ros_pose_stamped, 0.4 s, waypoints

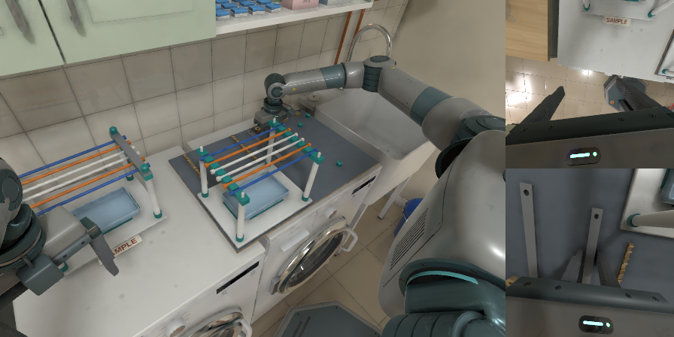R 644 -353 24, 0 0 -100, 29 96 0, 36. L 532 434 265, 0 0 -100, 0 -100 0, 128. Base. Camera 232 421 736, 37 -61 -70, -81 -58 7
right_pose: {position: {x: 0.6443, y: -0.3532, z: 0.0240}, orientation: {x: -0.148, y: -0.989, z: 0.000, w: 0.000}}
right_gripper: {position: 0.0355}
left_pose: {position: {x: 0.5322, y: 0.4344, z: 0.2649}, orientation: {x: 1.000, y: 0.001, z: -0.001, w: 0.001}}
left_gripper: {position: 0.1280}
base: {forward: 0.0000, left: 0.0000, turn_left: 0.000}

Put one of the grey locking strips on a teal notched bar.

right_pose: {position: {x: 0.6447, y: -0.3536, z: 0.0222}, orientation: {x: -0.148, y: -0.989, z: 0.000, w: 0.000}}
right_gripper: {position: 0.0161}
left_pose: {position: {x: 0.5322, y: 0.4343, z: 0.2648}, orientation: {x: 1.000, y: 0.001, z: -0.001, w: 0.001}}
base: {forward: -0.0001, left: -0.0001, turn_left: 0.000}
